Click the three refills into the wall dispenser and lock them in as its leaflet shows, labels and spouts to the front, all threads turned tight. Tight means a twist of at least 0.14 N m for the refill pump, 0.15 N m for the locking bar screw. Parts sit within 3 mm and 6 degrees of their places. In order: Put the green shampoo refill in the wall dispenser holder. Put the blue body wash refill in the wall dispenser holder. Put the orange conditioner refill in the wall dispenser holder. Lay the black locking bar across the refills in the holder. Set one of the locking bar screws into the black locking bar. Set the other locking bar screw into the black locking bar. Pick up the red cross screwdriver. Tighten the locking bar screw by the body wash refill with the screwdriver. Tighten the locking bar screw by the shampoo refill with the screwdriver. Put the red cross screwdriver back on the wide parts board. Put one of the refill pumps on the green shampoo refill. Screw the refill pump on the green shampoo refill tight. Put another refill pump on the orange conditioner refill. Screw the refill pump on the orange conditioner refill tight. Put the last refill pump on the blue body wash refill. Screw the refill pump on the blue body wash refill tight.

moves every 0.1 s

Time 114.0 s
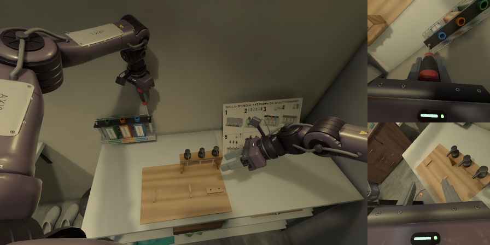C548 R532626319426567505541538583056e616542254 L455617393499600508413495548029e428536319 E516547

L500499498500442495500e510505504
L502499499500443495500e512501503
L501499499501447496500
L501501498501467498500
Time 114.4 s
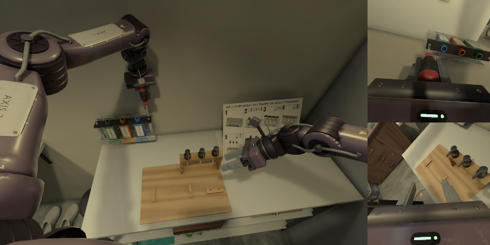C548 R532627319426567505541539583056e616542254 L455617394499600508405501470029e429537319 E516547

L499504497500489499500
L499504497
hold
hold
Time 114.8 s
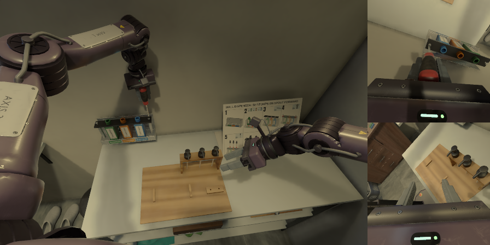C547 R532627320426567506541538583056e616542255 L455618394499600508406502466029e429538320 E516547

L499498498
L499493497
L500490498
L500491497
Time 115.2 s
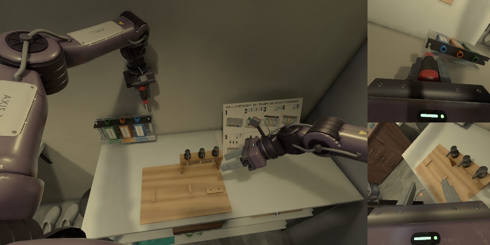C548 R532627319426567505541539583056e616542254 L455615394499600507406502466029e429537319 E516547

L500494496
hold
hold
hold
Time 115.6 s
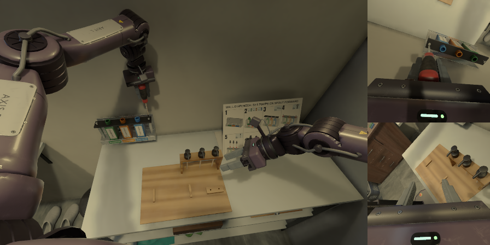C548 R532627319426567505541538583056e616542254 L455614394499600508406502467029e429536319 E516547

hold
hold
hold
L499499496500499500500
hold
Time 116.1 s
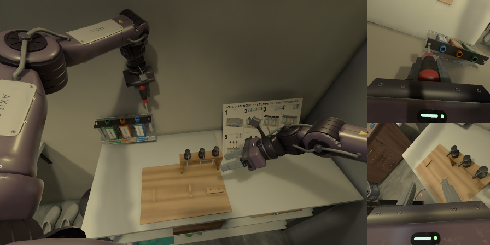C548 R532627319426567505541539583056e616542254 L455614393499600507406502466029e429536319 E516547

L500499497
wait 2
L500502497
L501504497501501500500e505499501
L500505497e504500501
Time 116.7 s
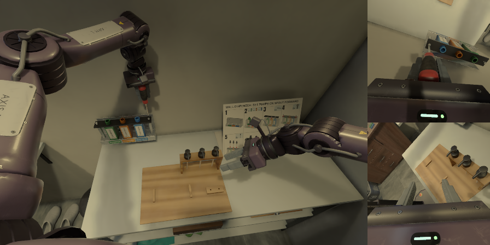C548 R532627319426567505541539583056e616542254 L455616393499600508406502466029e429536319 E516547

L500503498
L500503498
L500503498500504501500
L500502497500524502500
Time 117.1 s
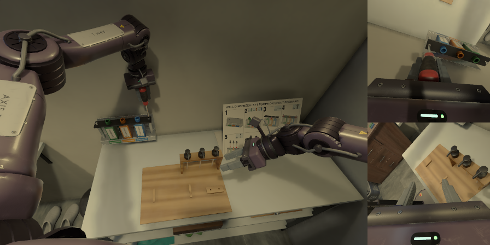C548 R532627319426567505541538583056e616542254 L455618393499600508405501469029e429537319 E516547

L500500497500546503500
L500499496499556504500
L500499497500558504500e508491500
L499499497500558504500
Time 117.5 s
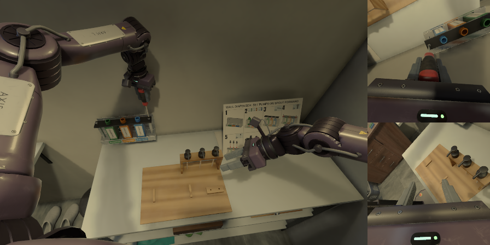C548 R532626319426567505541538583056e617542254 L455618393499600508411495546029e429533318 E516547

L499500497499557504500
L500500498499557505500e508501502
L500500498499554505500
L499501498499534502500
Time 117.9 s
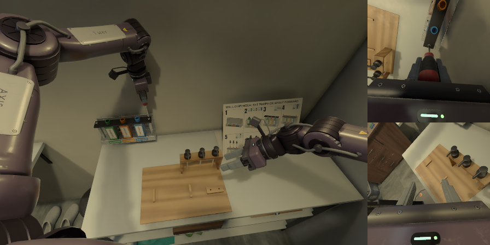C548 R532626320426567505541539583056e616542254 L455618393499600508477492597029e430531318 E516547

L500502497e503508503
L500502497
hold
hold
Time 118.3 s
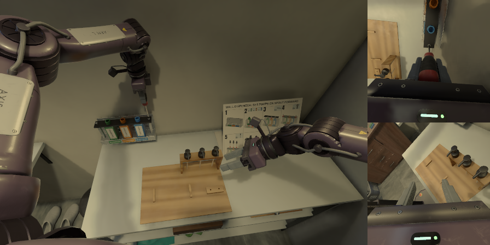C547 R532627320426567505541538583056e616542254 L454618393499600508487492599029e429532318 E516547

hold
L500499498
L501497498500496499500
L501496498500475497500
L501497497501453496500
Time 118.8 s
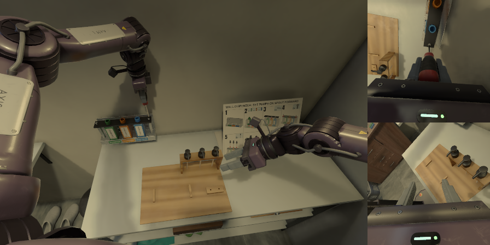C548 R532627319426567505541539583056e616542254 L455617393500600508471492595029e429532318 E516547

L500499497501444496500
L500499497500443496500
L500499498500442495500e508509504
L501500499501443495500e508503503
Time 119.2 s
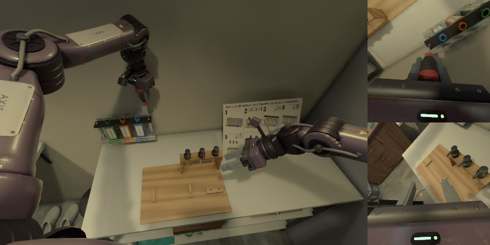C548 R532626319426567505541538583056e617542254 L455617393499600508408496539029e428537319 E516547

L501499499501443496500e509501502
L501499498501446496500
L501501498501466497500
L499504497
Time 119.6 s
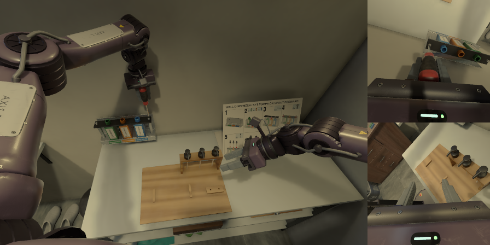C548 R532627319426567505541539583056e616542254 L455617394499600508405502468029e428538319 E516547

hold
hold
hold
L500501498499525502500e508497501
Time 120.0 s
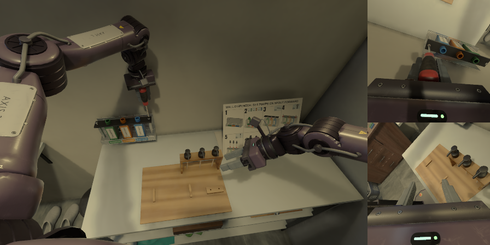C547 R532627320426567505541538583056e616542254 L455618394499600508406502466029e428538319 E516547

L500501498499550504500
L499502497500558504500
L499501497500558504500e505491499
L499500498499559504500
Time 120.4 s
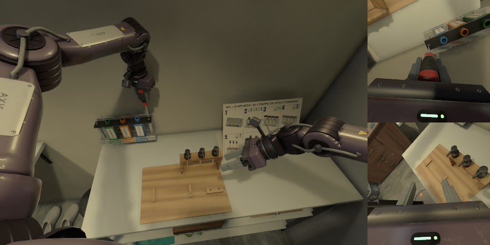C547 R532627320426567505541538583056e616542254 L455618393499600508411496544029e428534318 E516547

L500500498499559505500
L500500498500558505500e505499501
L500500498500554504500
L500498498500533502500
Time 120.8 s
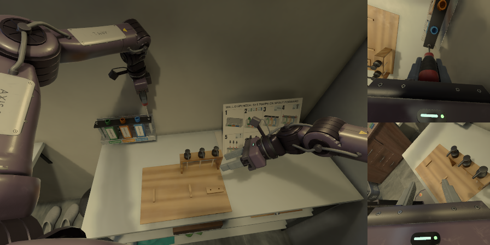C548 R532627320426567505541539583056e616542254 L454618393499600508477492597029e429531318 E516547

L500496498500508500500e504505502
L501495498500478497500
L501497497500453495500
L500499497500443496500
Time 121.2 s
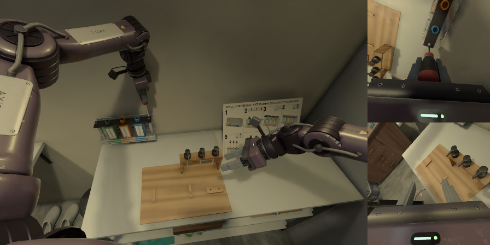C548 R532626319426567505541539583056e616542254 L455617393500600508452493587029e428533318 E516547

L500499498501442496500
L501499498501443496500e506507503
L500499498500443495500e509503503
L501498499501442495500e509503503
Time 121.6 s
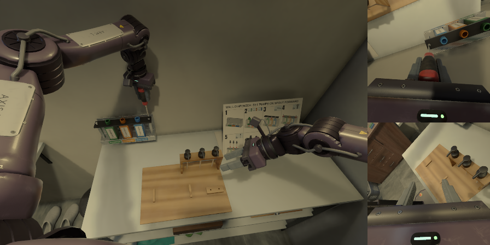C548 R532626319426567505541538583056e617542254 L455617393499600508402498518029e428536319 E516547

L501499498501446496500
L500502497500467498500e507505502
L499504497500493499500
L500502498500523502500
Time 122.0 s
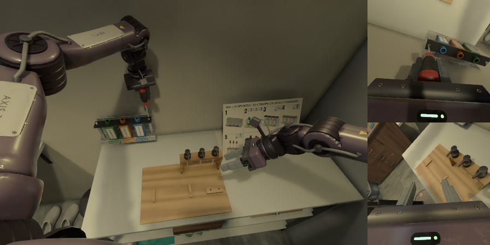C548 R532627319426567505541539583056e616542254 L455618393499600508405501469029e428537319 E516547

L500501497500546504500
L500501497500556504500
L499500498499558504500
L499500498499558504500
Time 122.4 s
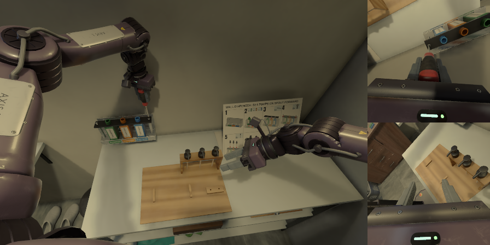C547 R532627320426567505541538583056e616542254 L455618393499600508411495546029e429535319 E516547

L500500498499558504500e508491499
L500500498500558504500
L500500498500554504500e506502502
L501498498500533503500
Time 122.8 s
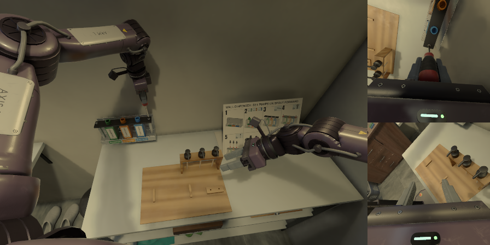C547 R532627320426567505541538583056e616542254 L454618393499600508477492597029e429531318 E516547

L501496498500507500500
L501495498500477497500
L501496497501454495500
L500499497501444496500
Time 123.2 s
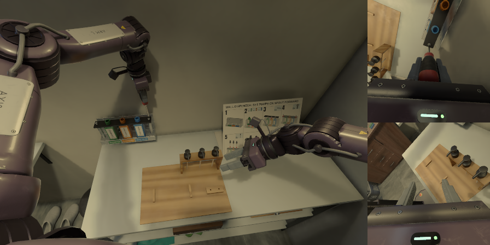C548 R532627319426567505541539583056e616542254 L455617393500600508452493587029e428533318 E516547

L500499497500443496500e507510504
L500500498500442495500
L501500499501442495500e507506503
L500499498501442496500
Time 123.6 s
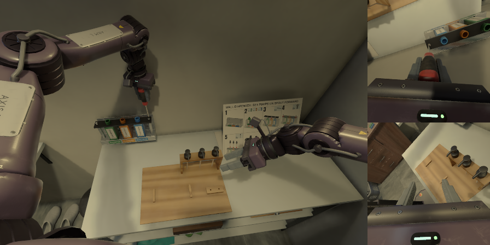C548 R532627319426567505541539583056e616542254 L455618393499600508402498517029e428537319 E516547

L501498498501447496500e508501502
L500501498500467497500
L500503498500493499500
L499503497500523502500
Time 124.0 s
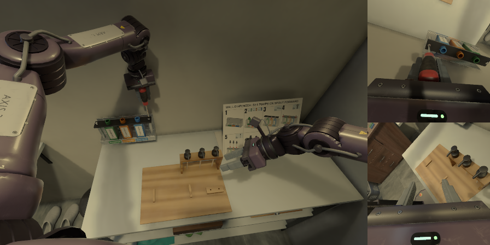C548 R532627319426567505541538583056e616542254 L455618394499600508405501469029e429537319 E516547

L500501497500547504500
L499500497500556504500
L499500498499558504500
L500500498499558504500
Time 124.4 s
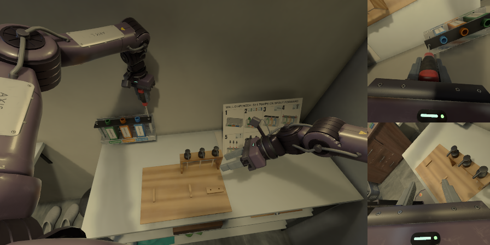C548 R532627320426567505541538583056e617542254 L455618393499600508411496545029e429534319 E516547

L500500498500558505500
L500500497500558505500
L500500498500554504500e506501502
L500498498499533502500
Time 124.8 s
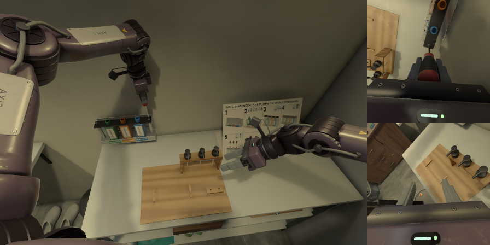C548 R532627320426567505541539583056e616542254 L454618393499600508477492597029e429531318 E516547

L500496498499508500500
L501495497500477498500
L501496497501453496500
L500499497501444495500e502510503
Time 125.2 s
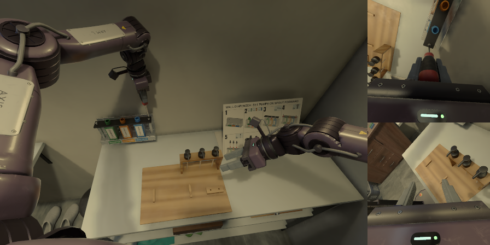C548 R532627319426567505541539583056e616542254 L455617393499600508452493587029e428533318 E516547

L500499498501443495500
L500499498501442496500
L501500498500442496500e508508503
L501500498500442495500
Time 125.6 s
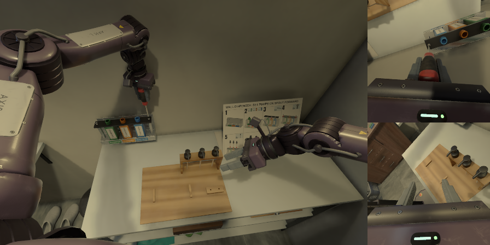C548 R532627319426567505541538583056e617542254 L455618393499600508402497518029e428536319 E516547

L501498499501446496500e508507503
L500501498500467497500
L500503498
L499502497501499500500
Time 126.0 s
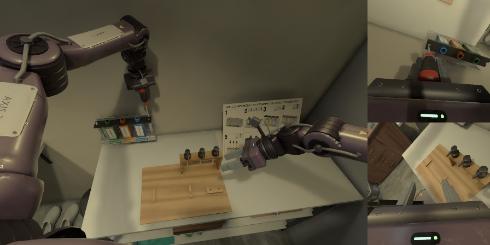C548 R532627319426567505541538583056e616542254 L455618394499600508406502467029e428538319 E516547

L500502497
hold
hold
L500501498499525502500
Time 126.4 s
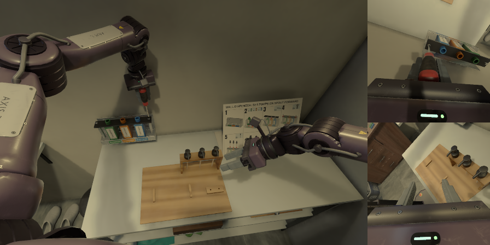C547 R532627320426567505541538583056e616542254 L455618394499600508406502466029e428538319 E516547

L500501498499550504500
L500501497500558504500e506491500
L500501497500558504500
L500501498500559504500
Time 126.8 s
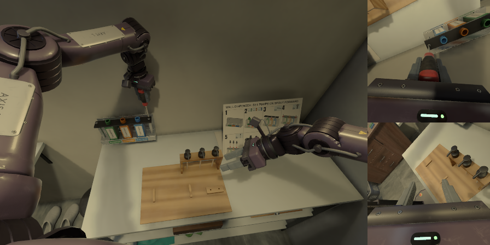C547 R532627320426567505541538583056e616542254 L455618393499600508411495545029e428534319 E516547

L500500498499559504500
L500500498499558505500
L500500498499554504500e506501501
L500498498500534502500
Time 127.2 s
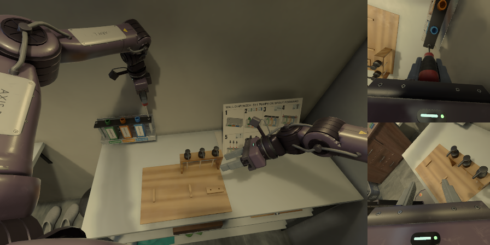C548 R532627320426567505541539583056e616542254 L454618393499600508477492597029e430532318 E516547

L500496497500508500500
L501495497500477497500
L501496497501453496500
L500499498501444496500e505510504
